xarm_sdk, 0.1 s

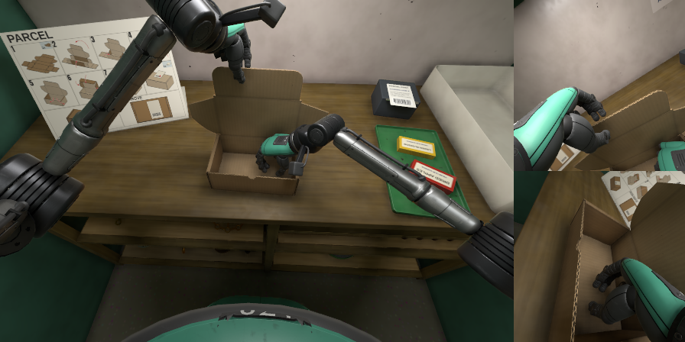R 483 -16 18, 1 0 -100, 44 90 1, 24, tips 15 27 124, 23 66 125, 7 66 125, -10 40 66, -21 39 59. L 548 61 277, 24 -15 -96, -97 4 -24, 24, tips 15 -28 124, 24 -66 125, 6 -66 125, -10 -40 66, -21 -39 59. Base. Head 3 50. Camera 105 4 541, 58 4 -81, 6 -100 0
right.set_servo_cartesian([483.5, -15.6, 17.6, 179.6, 0.7, 154.1])
right.set_gripper_position(211)
right.move_thumb(14.7, 27.3, 124.3)
right.move_index(23.1, 66.1, 125.3)
right.move_middle(6.6, 66.2, 125.3)
right.move_ring(-9.6, 40.4, 66.0)
right.move_little(-21.2, 38.7, 59.4)
left.set_servo_cartesian([548.4, 60.7, 277.4, -165.8, -7.7, -94.0])
left.set_gripper_position(209)
left.move_thumb(15.1, -27.6, 124.1)
left.move_index(23.6, -66.2, 125.0)
left.move_middle(5.9, -66.3, 125.2)
left.move_ring(-9.8, -40.4, 66.1)
left.move_little(-21.1, -39.4, 59.1)
base.move(0.0, 0.0, 0.0)
head.move(3.2, 50.4)

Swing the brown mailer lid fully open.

right.set_servo_cartesian([480.6, -16.1, 5.7, 179.5, 0.2, 154.1])
right.set_gripper_position(219)
right.move_thumb(18.9, 27.2, 125.3)
right.move_index(23.1, 66.0, 125.3)
right.move_middle(6.5, 65.7, 125.6)
right.move_ring(-9.6, 40.5, 66.2)
right.move_little(-20.7, 38.8, 58.6)
left.set_servo_cartesian([550.1, 60.8, 271.0, -165.7, -7.5, -93.6])
left.set_gripper_position(211)
left.move_thumb(15.1, -26.9, 124.3)
left.move_index(23.5, -65.4, 124.8)
left.move_middle(5.9, -65.7, 125.1)
left.move_ring(-9.9, -40.4, 65.4)
left.move_little(-21.1, -39.3, 58.8)
base.move(0.0, 0.1, 0.0)
